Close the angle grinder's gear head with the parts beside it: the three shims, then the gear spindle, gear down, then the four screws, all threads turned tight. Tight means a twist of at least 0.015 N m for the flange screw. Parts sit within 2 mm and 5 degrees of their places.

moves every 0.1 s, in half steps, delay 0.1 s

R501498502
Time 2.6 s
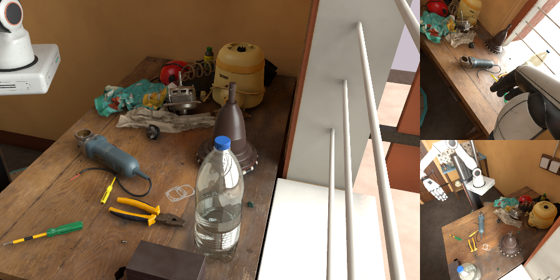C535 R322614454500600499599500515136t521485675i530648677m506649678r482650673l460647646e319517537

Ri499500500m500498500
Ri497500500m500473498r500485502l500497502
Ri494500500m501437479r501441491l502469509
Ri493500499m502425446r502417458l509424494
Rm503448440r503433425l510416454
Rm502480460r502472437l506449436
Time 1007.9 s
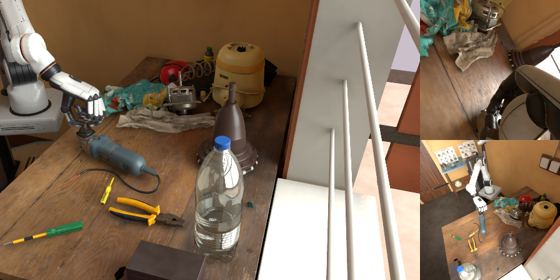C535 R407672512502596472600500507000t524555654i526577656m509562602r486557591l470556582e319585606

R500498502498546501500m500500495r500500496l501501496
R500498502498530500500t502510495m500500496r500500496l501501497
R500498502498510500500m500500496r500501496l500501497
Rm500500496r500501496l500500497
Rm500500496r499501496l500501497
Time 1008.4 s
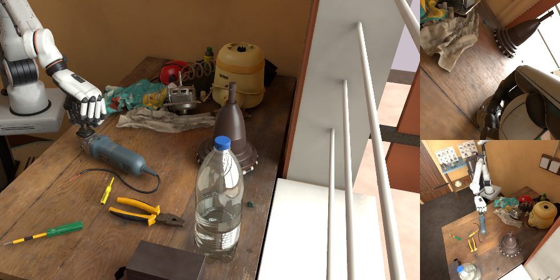C535 R406672512495596472599500485000t524555655i527577656m509562595r486558584l470557576e317585611

R500500502498500500500t502509496i501492496m500500497
Rt500504498i500497498m500500501r500500501l501500500
R500500502500496500500t500499500i500501500m500500503l500499502
R498500501500484500500
R498498501500468500500t500497500i500502500r500500501
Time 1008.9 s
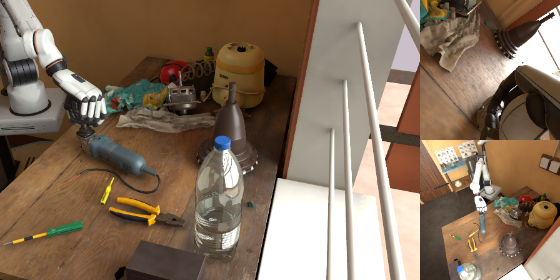C535 R406672512497596471600500490000t524555655i527578656m509562595r486558584l469557576e317585610

R500498500500460500500t500498500
R500498500502456499500m500500503r500500503l501500502
R500500502502456499500i499501500m500500506r500498504l500500502
R498500500502458500500m500500503r500498504l500499502
R498500500502472500500m500500503r500500503l500499502
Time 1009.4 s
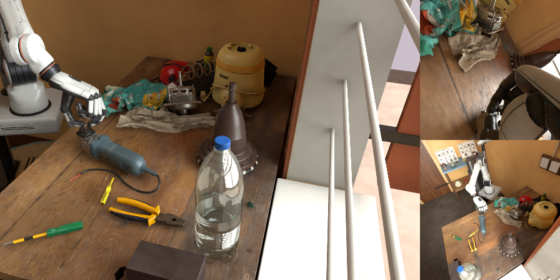C535 R407672512509595472595500530000t524553655i526580656m509561600r487556588l469557579e321586602

Rm500500503r500500503l500500502
Rl500500502
Rm500500503r499500503l500500502
Rm499501503l500500502
Rt500502500i500499500r500501502l501499503
Rt501505500i501495500r500501501
R500498500500502500500m500500501
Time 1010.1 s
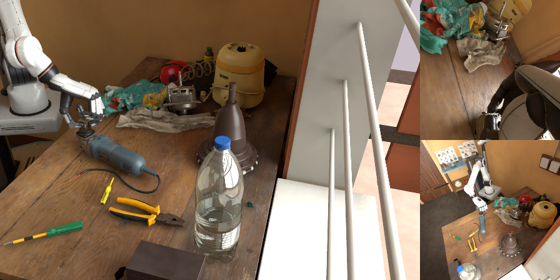C535 R407672512510596473594500534000t524554654i526580657m509562605r486557593l469556584e321587600

R500498500500516500500t500499500i500495500
R502500500500534500500t500501499i500499499
R501500502498542500500t501506497i501496497m500500497r500501497l500501497
R500500502498544500500t502510495i502493495m500500495r500500496l501501496
R500498502498544501500t502511495i501492495r500500496
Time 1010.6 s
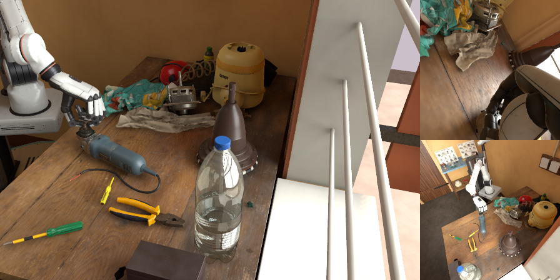C535 R407672512503596472600500509000t524555655i527577656m509562603r486557592l470556582e319585607

R500500502498542501500i501491495m500500495r500500496l501501497
R500498502498528500500m500500496r500500496l501501497
R500498500498510500500m500500496r500501496l500501497
Rm500500496r500501496l500501497
Rm500500496r500501496l500501497
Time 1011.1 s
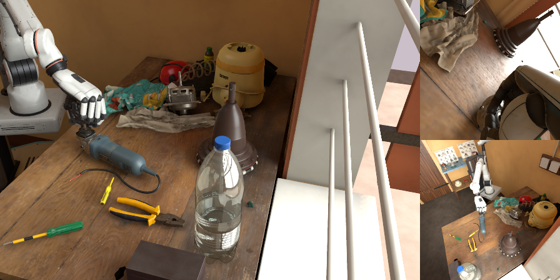C535 R406672512495596472599500484000t523556655i526577656m509562596r486558586l470558577e317585611

Rm500500496r500501496l500501497
Rm500501496r499501497l500501497
hold
R500498500t503511494m500502498r499502498
hold
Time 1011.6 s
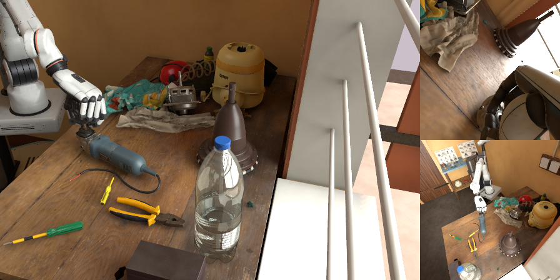C535 R406672512495596472599500484000t524556655i526577656m509564589r486560580l469559573e317585611

hold
Rt502509495i501492496r500501499
R500498502500496500500t501504498i501497498
R500498502500480500500t500499500i500501500r500499500
R500498502500464500500r500499500
R498498501500458498500t500497500i500502500
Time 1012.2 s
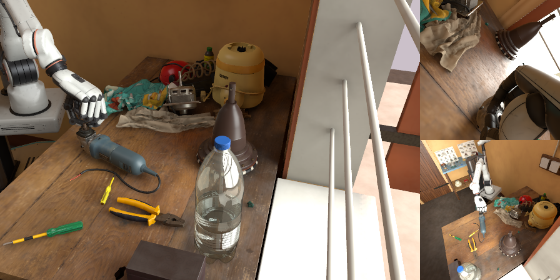C535 R407672512498596471600501495000t524555655i526577656m509564589r486560580l469559572e318585609

R498500501500456498500t500498500i500502500m500499502r500500502l500499502
R500500500502454500500i499502500m500499508r500499502
R500500500502458500500m500499508r500498508l501497507
R498500500502474500500m500500507r500499506l501499504
Rm500501505r500499504l502497505
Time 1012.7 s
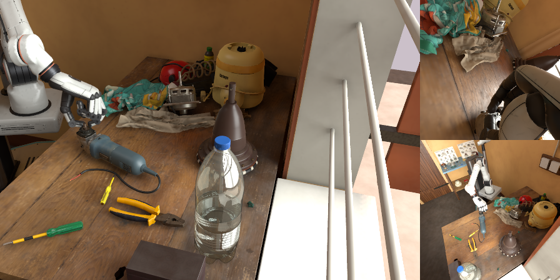C535 R407672512510595472594500534000t524553655i526580656m509563597r486558586l469557578e321587601

Rm500500503r500500503l501498504
Rm500500503
Rt500503500i500497500m499499505r500500505l500501504
R500500502500502500500t500505500i500495500l500501503
R500500502500506500500t500505500
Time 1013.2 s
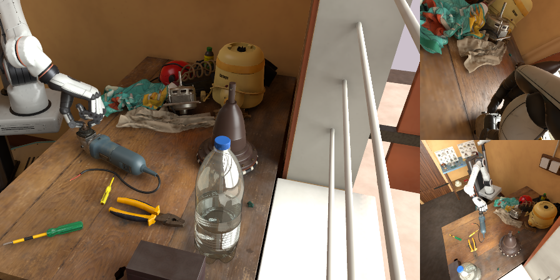C535 R407672512510596473594500535000t524555655i526579657m509562604r486557592l470555584e322587600

R500498502500520500500t500500499i500499499m500500501
R502500500500536500500t501503497i501496497m500500499r500500498l501500498
R502500500498542500500t501507496i501493496m500500496r500500496l501500496
R500498500498546500500t502510495i502491495m500500495r500500496
R500498502498546500500m500500495r500500496l501501496
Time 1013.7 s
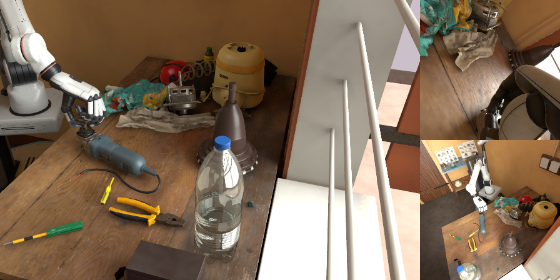C535 R407672512502596472600500508000t524556654i526577656m509561602r486557590l470556582e319585607

R500498502498540500500m500500496r500500496l501501496
R500498502498524500500m500500496r500501496
Rm500500496r500501496l500501497
R500498502498502500500i501491496m500500496r500501496l500501497
Rt502507497i500494498m500500496r499501496l500501497
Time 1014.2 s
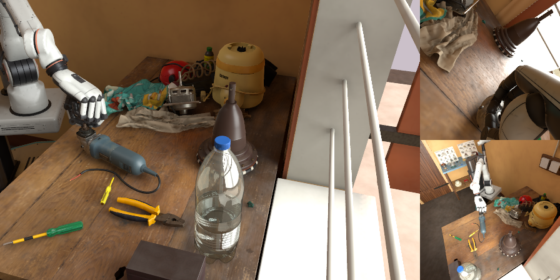C535 R406672512495596472599500483000t523556654i527577656m509562595r486558584l470557576e317584611

Rt502504498i500497499m500501496r499501497l500501497
Rt502504498m500501498
R500498502500498500500t500501499i500499499m500500501r500500501l500500501
R500500502500494500500t500499500i500501500m500499502
R498500501500480500500i500502500m500499502
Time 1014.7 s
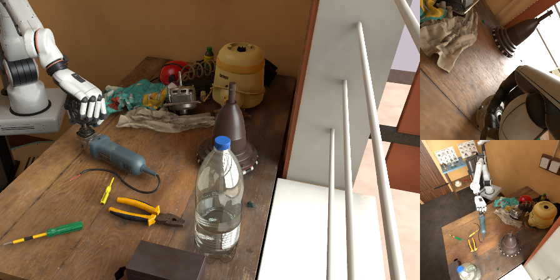C535 R407672512496596472599500484000t524556655i526577656m509562591r486558582l469558574e317584611

R498498501500464500500t500498500i500502500
R500498502500456500500
R500498500502454500500i500501500m500500503r500499503l500499502
R498500500502454500500m500500507r500497505
R498500500502458499500i500501500m500499506r500499508l501497505
